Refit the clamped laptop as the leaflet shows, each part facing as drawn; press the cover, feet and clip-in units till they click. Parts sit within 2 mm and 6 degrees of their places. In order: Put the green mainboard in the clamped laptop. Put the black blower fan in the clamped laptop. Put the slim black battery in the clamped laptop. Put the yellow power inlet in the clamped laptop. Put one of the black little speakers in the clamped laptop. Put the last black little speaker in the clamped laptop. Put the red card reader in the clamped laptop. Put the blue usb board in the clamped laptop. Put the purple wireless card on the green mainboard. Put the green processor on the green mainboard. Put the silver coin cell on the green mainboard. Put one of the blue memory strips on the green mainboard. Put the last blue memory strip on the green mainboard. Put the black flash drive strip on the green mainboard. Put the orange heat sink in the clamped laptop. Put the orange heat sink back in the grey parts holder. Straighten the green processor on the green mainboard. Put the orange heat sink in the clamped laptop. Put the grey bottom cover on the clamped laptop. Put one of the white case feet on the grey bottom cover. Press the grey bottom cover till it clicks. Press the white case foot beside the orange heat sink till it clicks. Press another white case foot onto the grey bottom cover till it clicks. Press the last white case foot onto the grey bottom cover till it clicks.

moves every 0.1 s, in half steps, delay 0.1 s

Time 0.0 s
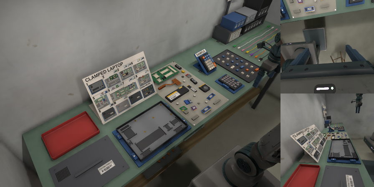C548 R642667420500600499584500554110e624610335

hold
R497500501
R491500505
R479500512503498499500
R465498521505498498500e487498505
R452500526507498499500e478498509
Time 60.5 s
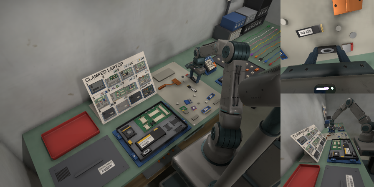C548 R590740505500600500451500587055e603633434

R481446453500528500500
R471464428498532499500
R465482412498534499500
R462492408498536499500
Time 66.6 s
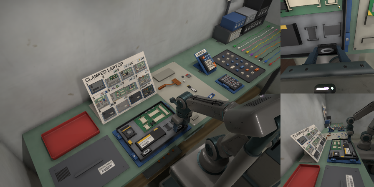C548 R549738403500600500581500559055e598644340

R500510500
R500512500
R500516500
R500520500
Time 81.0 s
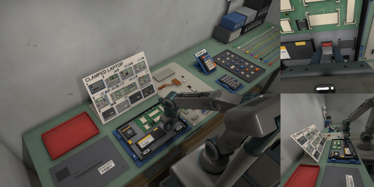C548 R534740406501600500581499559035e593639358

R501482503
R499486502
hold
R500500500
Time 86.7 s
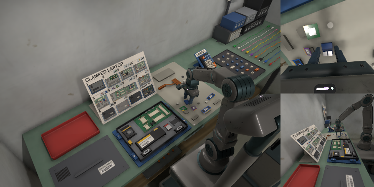C548 R570744457500600499460501592043e590639385

R500512500
R500506500
hold
hold
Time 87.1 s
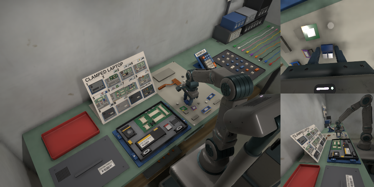C548 R570746457500600499460501592043e590640387

R500500500500500500460
R500500500500500500460
R500500500500500500463
hold
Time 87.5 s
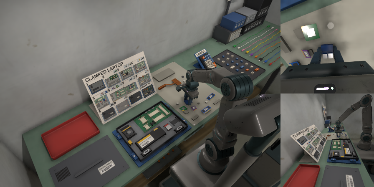C548 R571746457500600499460501592033e590640387

R500496500
R500486500
R501472498
R498452495500498500500
R491438487500496500500
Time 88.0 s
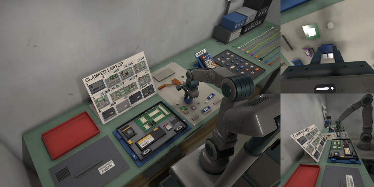C548 R571743457500600499460501592033e590639385

R475442464500492500500
R462458441500490500500
R450476425500490500500
R445490417500488500500
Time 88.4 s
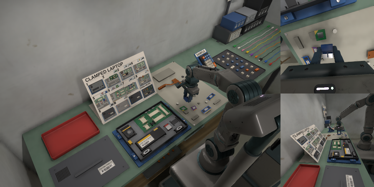C548 R566732450500600500455500589033e593638374

R444498415498488499500
R445500413498488499500
R444502415499488502500e511504454
R445504416499488502500
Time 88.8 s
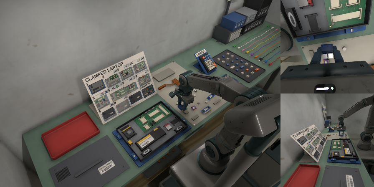C548 R554731432501600500448500585033e596639363

R455514429499490502500
R465526448500492500500
R481534471
R491534491
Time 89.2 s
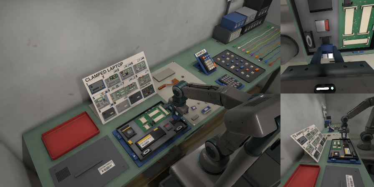C548 R545734417501600501441500581033e598639358

R498522499497500501500
hold
hold
hold
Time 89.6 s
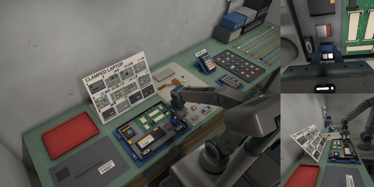C548 R543738416501600500441501581033e597639360

R502504501
R502508501
R501510503
R499510502
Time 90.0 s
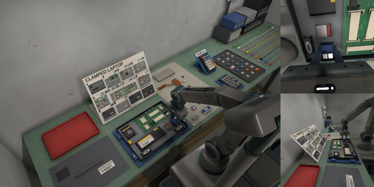C548 R544739416500600500441501581033e597639360

R500512500
R502514501
R502520501
R502522501500500500500
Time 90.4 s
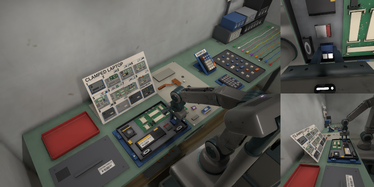C548 R543741416500600500441500581033e596639361

R502522501
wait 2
R502508501
R502496501
R502494501
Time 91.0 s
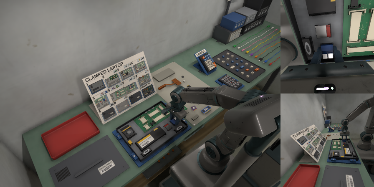C548 R543741416500600500441500581033e596639361

hold
hold
R502494501500500500510
R502494501500500500506
hold
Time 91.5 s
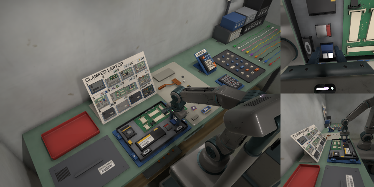C548 R544740416500600500441500581043e596639361

hold
R500490500
R502470501
R514456511
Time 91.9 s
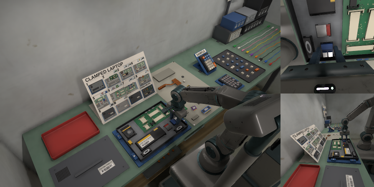C548 R544738416500600500441500581039e597639360

R536452526500502500500
R559462544500504500500
R577478557501504498500
R587492564501504498497
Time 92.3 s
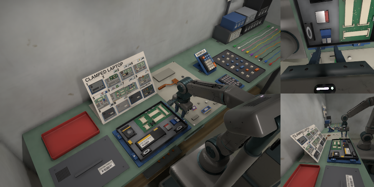C548 R553729423500600500442500582039e600640356

R590500566500506500500
R589508563500506500500
R584516561501504498500
R567526550501504498500
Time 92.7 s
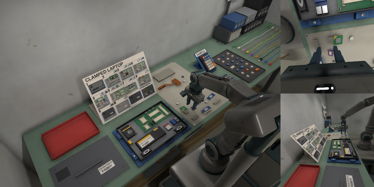C548 R571730436499600499445500584036e599639359

R541532531
R518528513
R505514504
hold
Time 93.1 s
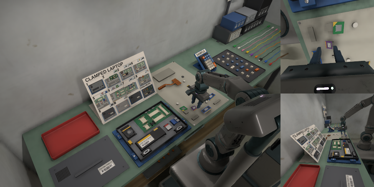C548 R579735442500600499447501585036e597638365

hold
hold
R501500498499506502500
R502498496498512504500
R502498496497520505500
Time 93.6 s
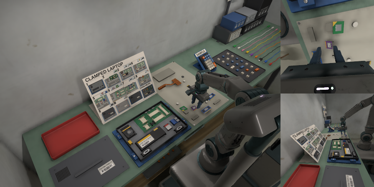C548 R579736442499600499449500586036e597638365

R501500498497526505500
R500500500495532506500
R498500499494534508500
R498500499496534509500
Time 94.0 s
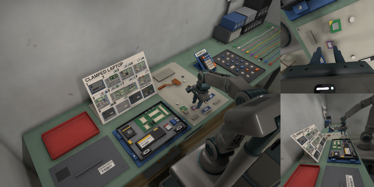C548 R579735441494600497468501595036e597638365

R499500497497534510500
R498498499497534510500
R498498499497534510500
R498500499498534508500
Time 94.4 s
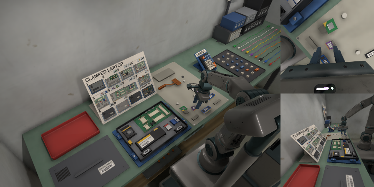C548 R579735441487599497492502600036e597638365

R500500500500534509500
R499500502499534511500
R499498502499534511500
R499498502502532510500
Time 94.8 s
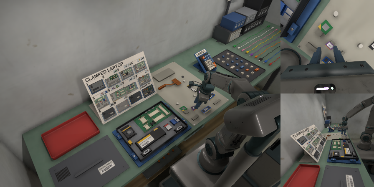C548 R578735441479598501518503598036e598639363

R499500502503530508500
R500500500502522505500
R499498502500516504500
hold
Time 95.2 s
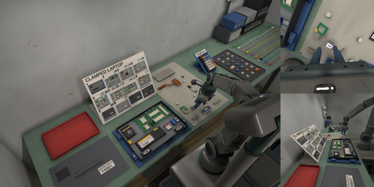C548 R578735441475597507536503593036e598639360

hold
hold
hold
Re495508493
Re495518488
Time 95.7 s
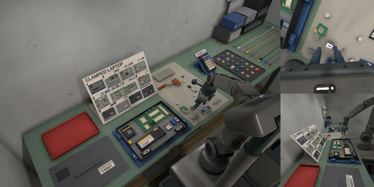C548 R578735441474596507538504592036e598639359

Re498526486
R500498500e501528485
R500500500e502526487
Re502518492
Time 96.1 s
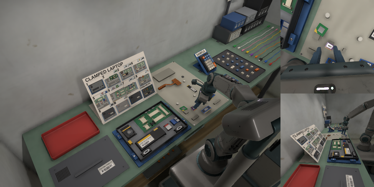C548 R578735441474596507538504592036e597644357

hold
hold
hold
hold
R500502500502506501500
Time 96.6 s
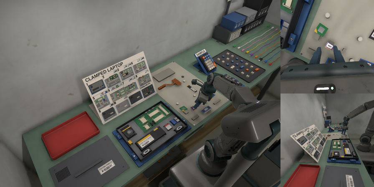C548 R578735441474596507538504592036e598646356

R500502500501514503500
R500500500502522505500
R499498502503528508500
R499498502505532509500
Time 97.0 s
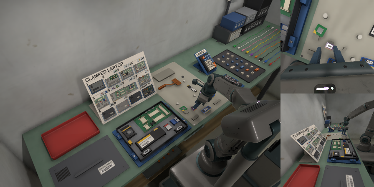C548 R578735441473596510546504589036e598647354

R501500503505532509500
R501500503505534509500
R501498503505534507500
R501498503505534507500
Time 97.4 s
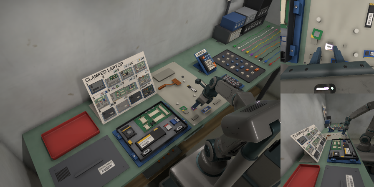C548 R578735442471594520566505575036e597648349

R503498504505532507500
R506500501505524504500
R507502495504516502503
R507508495502508501500
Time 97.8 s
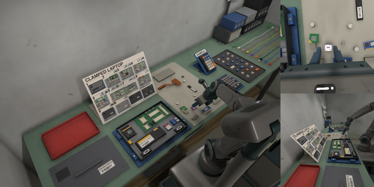C548 R579735442472591530581505559036e596649343

R504512495
R503510499
R500502500500500500500
R500500500
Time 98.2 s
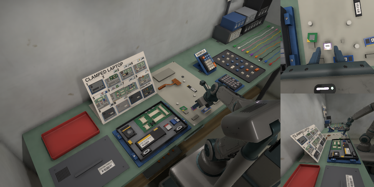C548 R580737441473591532583505556039e596649342

hold
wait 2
R499510502499502497500
R496520505498502495500
R495528506498502495500
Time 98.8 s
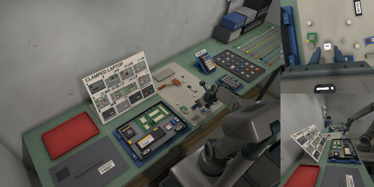C548 R580738442474591532583504555039e596649342

R495530506498502495500
R495524506
R495518506
R498512504
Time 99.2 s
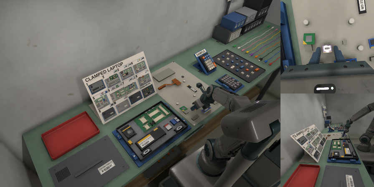C548 R578744443478592531584502554039e595648347

hold
hold
R500500500500500500461
hold
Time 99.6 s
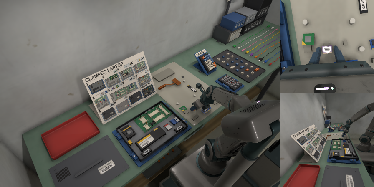C548 R578745443477592531584502554039e595648349

hold
hold
R501498498
R501484498
R498468499
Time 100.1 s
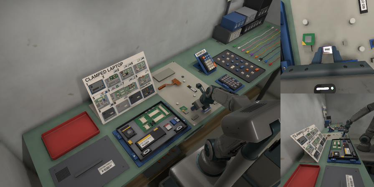C548 R578744443477592531584502554029e595648349

R489448495497500496500
R473438487494500495500e505508471
R446448474490498493500e511506478
R420468463486496491500
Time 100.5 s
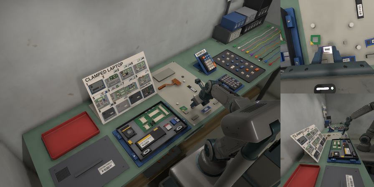C548 R574733441480594528584502554029e595649343

R403488457485498490500
R398498453486498491500
R398502453486496491500
R398502453485496490500
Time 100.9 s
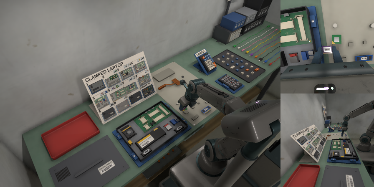C548 R555731432487597519583500555029e595649343

R398502453485498490500
R398502453485498490500
R398502453484496492500
R400502454484496492500
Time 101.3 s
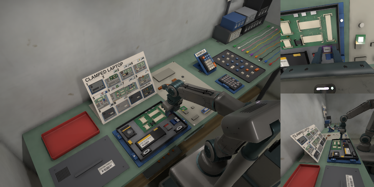C548 R533731422495600508582499557029e592647353

R401502452486498491500
R400502454486498491500
R407508457486498491500
R421518461488498492500
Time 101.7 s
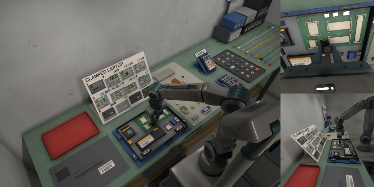C548 R512731412503600498581499558029e587645373

R451528474491498496500
R477532487
R495520496
hold
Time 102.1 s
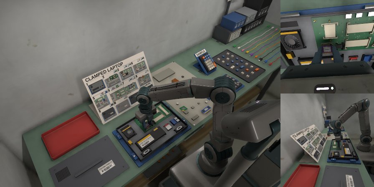C548 R503737407506600493580499559029e579648389

R500500500
hold
hold
R502502501
R501504503
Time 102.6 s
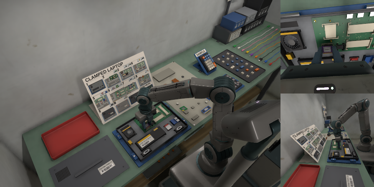C548 R503737407506600493581499559029e579648390

R501506503
R500506500
R500504500
R500502500
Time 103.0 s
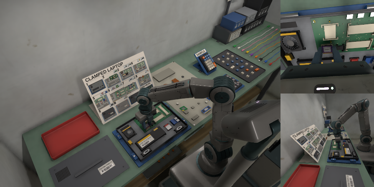C548 R503738408506600493581499559029e579648390

hold
hold
R500502500500500500510
R500502500500500500506
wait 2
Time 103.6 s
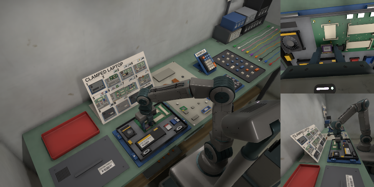C548 R503738408506600494581499559035e579648390

R502492501
R505474503
R521458512
R548456530502502501500
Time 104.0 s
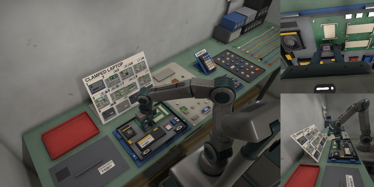C548 R503736408506600493581499559035e579648389

R574468545504504502512
R590484553504506502500
R595496557504506502500
R595500560504506502500
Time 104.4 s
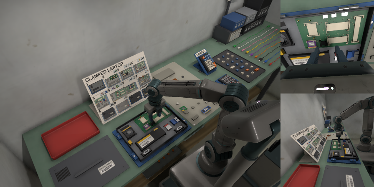C548 R517729416504600495582499557047e586645375

R596500558504506502500
R596500558504504500500
R596500558504504500500e499502475
R595502560504506502500
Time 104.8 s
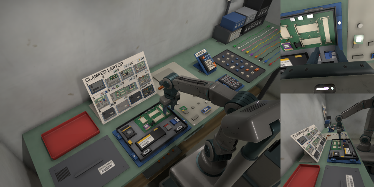C548 R538729428502600497584500554047e589645365

R592510558504506502500
R587522554504504500500
R567534541503504499500
R536538522
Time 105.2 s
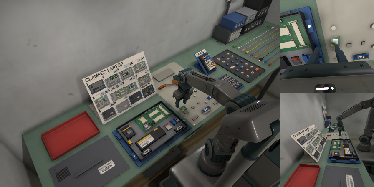C548 R557731440500600500586500551047e590645364

R514532509
hold
hold
hold
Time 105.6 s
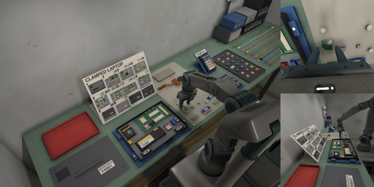C548 R562738443501600500587500550047e590645368

hold
R497510501
R496522503502502501500
R496530503
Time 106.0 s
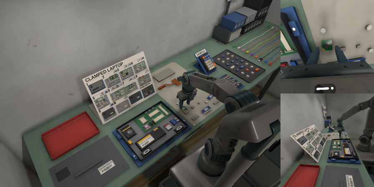C548 R562738443501600500587499550047e590645368

R496532503500502500500
R496528503
R499520502
R500512500
